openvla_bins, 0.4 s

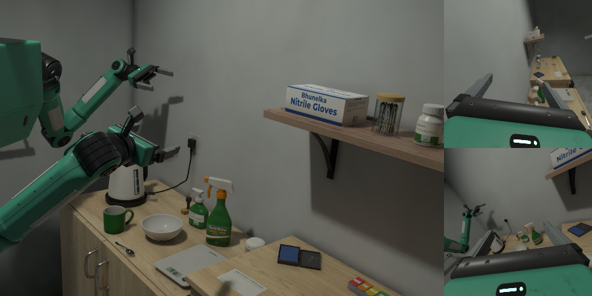R -161 -22 1064, 40 -17 90, 85 44 -29, 110. L -238 -261 1725, 83 28 -48, -55 56 -62, 110. Camera 779, 7 -95 -29

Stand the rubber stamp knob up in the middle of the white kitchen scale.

130 100 120 128 128 128 255 130 101 120 128 128 128 255
